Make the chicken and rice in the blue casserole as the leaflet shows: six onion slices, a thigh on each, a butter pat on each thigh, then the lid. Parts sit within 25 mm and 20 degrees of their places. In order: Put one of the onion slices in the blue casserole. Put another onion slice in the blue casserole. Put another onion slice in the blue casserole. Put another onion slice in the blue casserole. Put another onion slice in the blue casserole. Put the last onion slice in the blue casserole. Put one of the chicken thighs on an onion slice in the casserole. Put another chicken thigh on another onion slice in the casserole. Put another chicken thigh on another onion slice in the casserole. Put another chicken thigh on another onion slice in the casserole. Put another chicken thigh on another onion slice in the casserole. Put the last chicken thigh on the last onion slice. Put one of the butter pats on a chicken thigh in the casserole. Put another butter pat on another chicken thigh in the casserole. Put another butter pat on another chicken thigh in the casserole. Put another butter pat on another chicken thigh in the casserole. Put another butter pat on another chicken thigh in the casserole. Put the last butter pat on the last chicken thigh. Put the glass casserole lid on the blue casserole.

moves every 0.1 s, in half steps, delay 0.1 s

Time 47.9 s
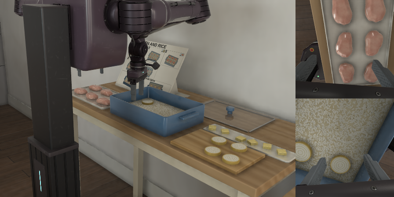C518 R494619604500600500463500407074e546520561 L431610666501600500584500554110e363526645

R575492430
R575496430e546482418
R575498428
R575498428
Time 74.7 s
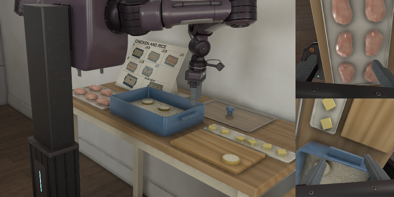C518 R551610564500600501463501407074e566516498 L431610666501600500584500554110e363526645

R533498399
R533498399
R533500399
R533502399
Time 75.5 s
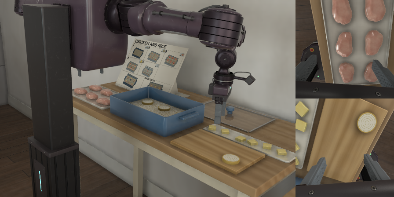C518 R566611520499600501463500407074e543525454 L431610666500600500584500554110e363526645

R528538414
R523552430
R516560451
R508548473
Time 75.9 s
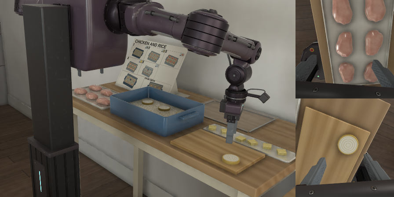C518 R572621502499600500463500407074e533527446 L431610665500600500584500554110e363525645

R501532490
R498514498500500498500
hold
hold
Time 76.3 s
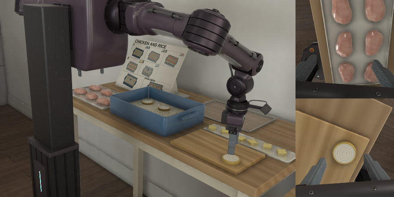C518 R573627500500600500463500407074e533527446 L432610666500600500584500554110e363525645

hold
R498500500
hold
R498506498
R498518498
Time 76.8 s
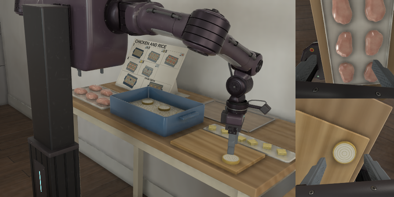C518 R573627500500600500463500407074e533527446 L431610666500600500584500554110e363525645

R498532498
R498542500
R498538500
R498522500
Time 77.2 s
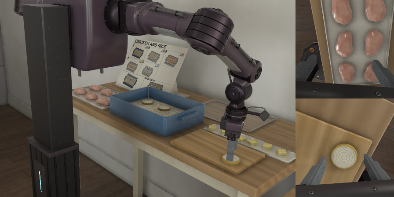C518 R572634500500600500463500407074e536526448 L431610666500600500584500554110e363525645

R498510498500500500479
R498504498
hold
hold
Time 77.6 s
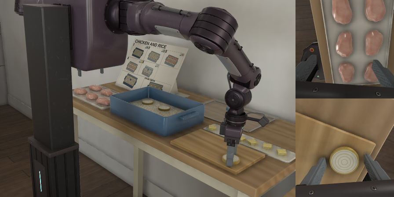C518 R573638500500600500463500407074e538526450 L431610666500600500584500554110e363525645

hold
hold
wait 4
R496500500
hold
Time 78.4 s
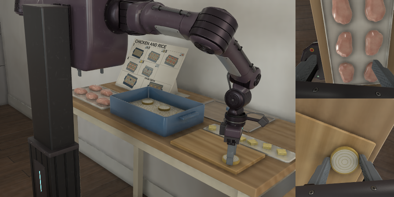C518 R572638500500600500463500407056e538526450 L431610666500600500584500554110e363525645

hold
hold
R498482500
R496462502
R489438515
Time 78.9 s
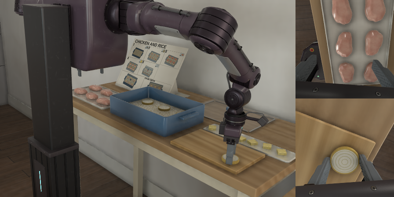C518 R572636501500600500463500407056e537526449 L432610666500600500584500554110e363525645

R476422532
R460430551
R449446570
R442464581
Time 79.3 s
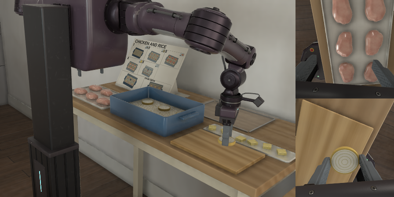C518 R567622507500600500463500407056e535526447 L431610665500600500584500554110e363525645

R438478585
R436488585
R436492585
R438496585e571488591 Le502500504
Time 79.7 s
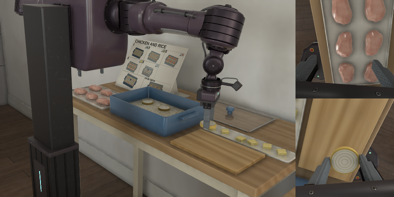C518 R554616526500600500463500407056e546525457 L432610666500600500584500554110e363525645

R438498585e568486605
R438498585e561488618
R436500585
R438500585
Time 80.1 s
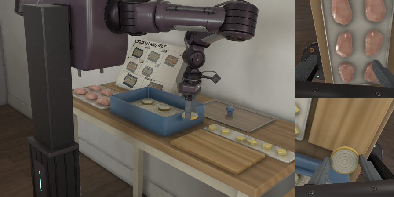C518 R541616546500600500463500407056e561522480 L431610666500600500584500554110e363526645

R440498581
R445498572e511484618 Le502498504
R453502562e500482606
R464516549e494502585
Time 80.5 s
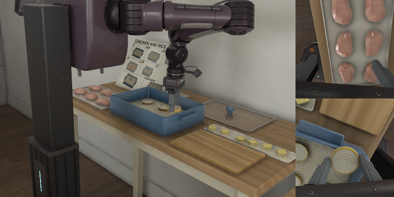C518 R528616564500600499463499407056e567521508 L431610666500600500584500554110e363526645

R471534536e495520565
R484552521e495528540
R493562509e494540525
R498556502e497544508
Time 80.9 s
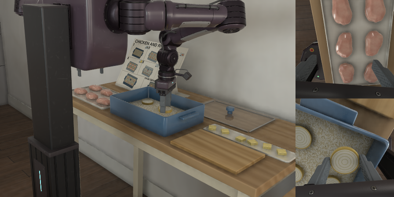C518 R521623573500600499463499407056e566524523 L431610666500600500584500554110e363525645

R500542498
R500526498
R498514498502500500518
R498506496
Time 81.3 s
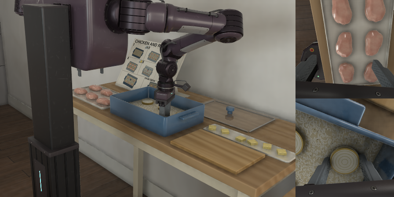C518 R521633574500600500463500407056e565531525 L431610666500600500584500554110e363525645

R500502496
hold
R502500498
hold
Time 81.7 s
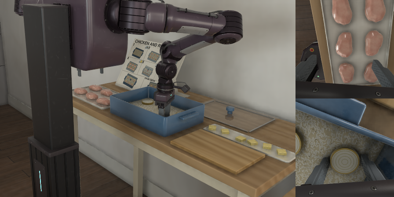C518 R520634574500600500463500407063e565532524 L431610666500600500584500554110e363525645

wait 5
R500500496
hold
hold
hold
R502482498 L516504495500498502466
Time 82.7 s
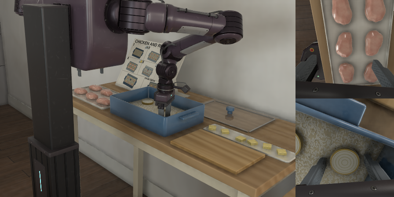C518 R521635574500600500463500407074e565532524 L431610666500600500584500554110e363525645

R504460496 L537512491
R516434493500506500500 L565522487500498500500
R529418486500512500470 L587528483500494500500
R552422476498516500500e508446443 L599534481500494500500
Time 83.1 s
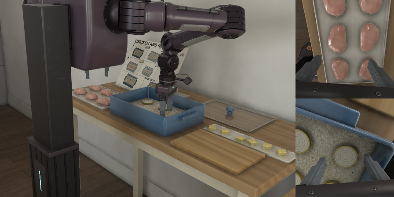C518 R523624573500600500460500408074e566527521 L442614664500600500583500556086e371523652

R576436468498516500500e503442432 L601536480500494500500
R589454463500516500500e498456418 L589534481e605494540
R595470461500518500500e494478416 L573532484502496498500e588498527
R597482459500518500500e490494427 L547526488502496498500
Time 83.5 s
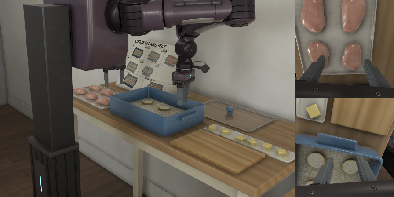C518 R538612567500600500450500413044e567516505 L461622661499600499581501559076e395521663

R597490461500516500500e489500439 L522518494
R599498460500516500500 L508508497
R599502460500516498500 L500502498
R599508462500516498500
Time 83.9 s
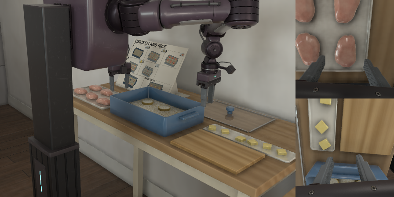C518 R563610558499600500438500422044e564516489 L468626659499600500580500560076e403522665

R597516463500518500500
R593530463500518500500
R586544467500516498500
R566560475500516498500
